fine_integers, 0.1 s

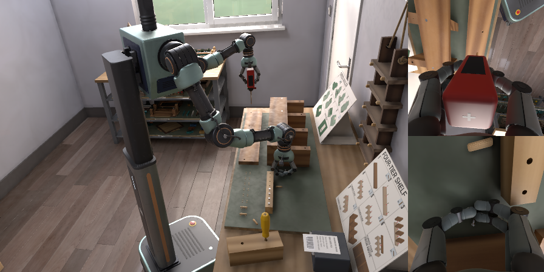R 452 -379 822, 0 0 -100, -68 73 0, 0, tips 0 -8 129, 12 6 130, -12 5 130. L 647 140 1090, 3 -4 -100, -82 57 -5, 35, tips 0 25 144, 12 -28 146, -12 -27 147. Base. Camera -380 -1300 1784, 37 78 -51, 87 -48 -10
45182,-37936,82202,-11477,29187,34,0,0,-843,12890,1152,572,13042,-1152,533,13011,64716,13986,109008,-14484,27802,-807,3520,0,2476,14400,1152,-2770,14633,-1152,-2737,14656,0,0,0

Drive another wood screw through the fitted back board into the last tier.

45298,-39480,82281,-9215,29992,54,0,0,-672,12774,1152,420,12920,-1152,287,12914,64726,13991,109083,-14480,27793,-810,2008,0,-810,12815,1151,29,13634,-1152,149,13478,7,21,2
